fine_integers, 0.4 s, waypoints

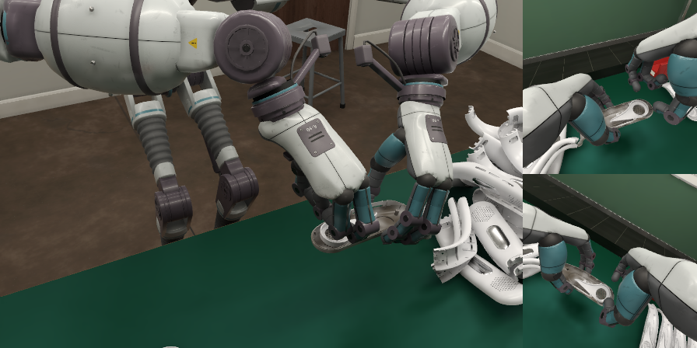R 877 -81 210, -10 15 -98, 99 13 -8, 26, tips 24 26 133, 25 90 135, 8 54 93. L 877 9 183, -9 -40 -91, -100 3 9, 47, tips 22 -23 153, 30 -92 155, 6 -89 155. Camera 1297 -396 655, -73 37 -58, 45 90 1
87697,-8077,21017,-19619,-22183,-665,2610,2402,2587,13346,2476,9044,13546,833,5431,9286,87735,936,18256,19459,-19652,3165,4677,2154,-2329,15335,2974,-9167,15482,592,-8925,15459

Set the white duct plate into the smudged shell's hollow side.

87736,-14935,23312,-19811,-17077,-501,2632,2412,2590,13346,2478,9054,13543,835,5437,9274,87739,914,18256,19460,-19651,3157,3213,2167,-2656,15260,2968,-8987,15411,593,-8840,15439
